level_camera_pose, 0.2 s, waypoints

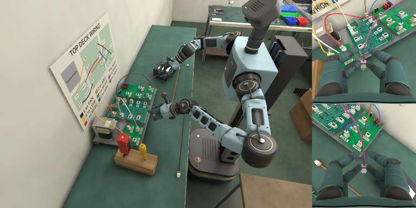R 42 685 903, -69 71 -15, -41 -21 89, 18, tips 19 -17 131, 19 17 131, -19 12 130, -19 -12 130. L -14 691 588, -71 60 36, 59 23 77, 21, tips 19 17 131, 19 -20 131, -19 -13 130, -19 11 130. Base. Camera 822, 0 73 68, 100 0 0
R511671476431571485459479589018t500500500i500500500m500500500r500500500 L496673397429560536559523577021t500500500i500500500m500500500r500500500 B500500500

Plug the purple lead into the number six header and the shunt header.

R503671470418557493481485597018t500499500m500460469r500540469 L491673398414542530538513592021t500499500m500541469r500459468
